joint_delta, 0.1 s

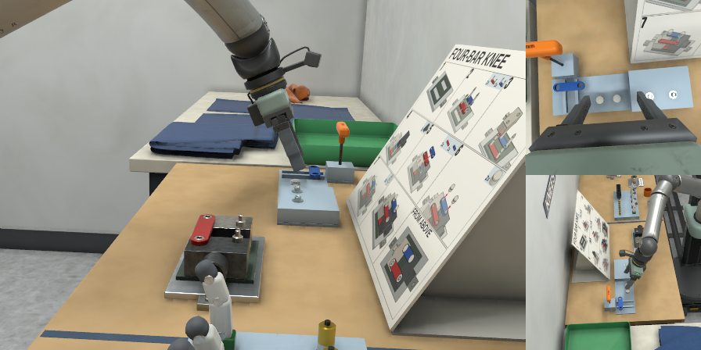R joints 65 54 46 73 -66 63 -96, 523 -500 66, -1 -42 -91, -100 0 1, 85. Torso joints 405. Camera -444 -470 282, 97 3 -25, 4 -100 4

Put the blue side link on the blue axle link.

R431567484351500533447500
